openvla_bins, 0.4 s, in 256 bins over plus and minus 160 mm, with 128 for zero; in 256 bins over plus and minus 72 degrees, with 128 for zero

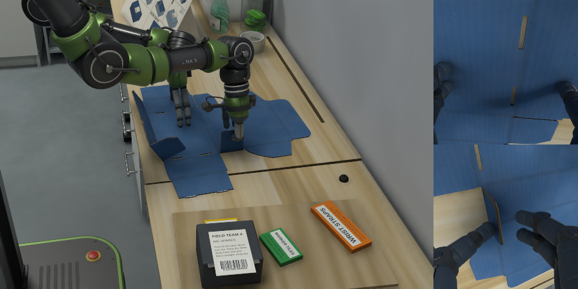R 42 -39 1487, -6 52 85, -24 -84 49, 23, tips 0 -20 146, 12 19 147, -12 19 147. L -110 -103 1651, 2 80 60, -28 -57 77, 120, tips 0 69 145, 12 -68 146, -12 -68 146. Base. Camera 922, 3 -80 -60

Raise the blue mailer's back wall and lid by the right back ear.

132 136 132 122 129 126 14 128 134 128 128 123 128 128 123 128 128 128 128 128 128 128 212 128 128 128 128 128 128 128 128 128 128 128 128
